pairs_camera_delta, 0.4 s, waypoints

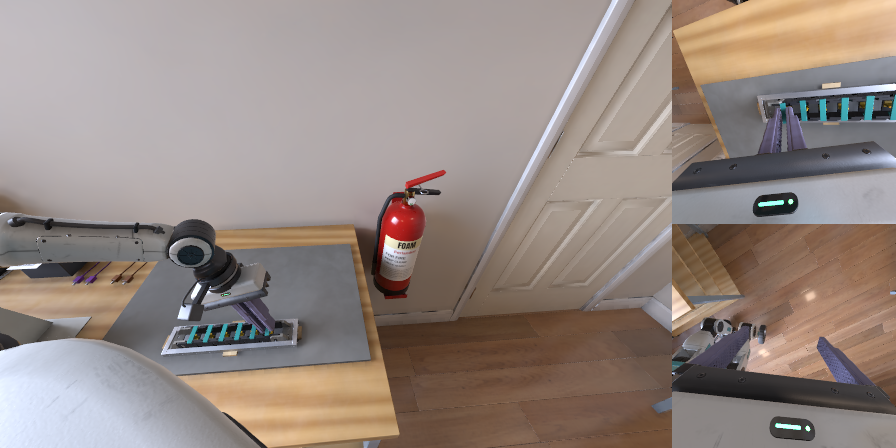R 463 244 119, 0 80 60, 85 32 -42, 128. L -157 225 534, 28 76 59, -96 26 11, 9. Base. Head 31 37. Camera 560, 0 -80 -60

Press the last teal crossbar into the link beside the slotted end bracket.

L: position x=-3 y=+6 z=+5 rotation rx=-0.1 ry=-0.3 rz=+0.4 grip=-9 | base forward=+0 left=+0 turn_left=+0.0
